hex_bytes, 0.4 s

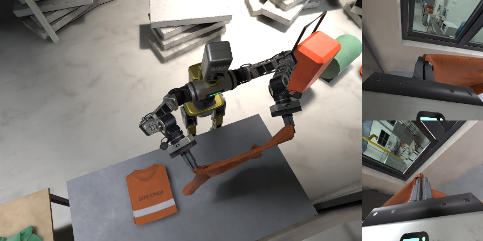R 17 912 256, 50 35 -79, -78 58 -24, 4. L 426 911 406, 19 34 -92, -98 0 -21, 3. Base. Camera 2430, -3 89 45, 100 4 0

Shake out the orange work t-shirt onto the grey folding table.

800800800800800800FFF800800800800800800FFF7D9800801
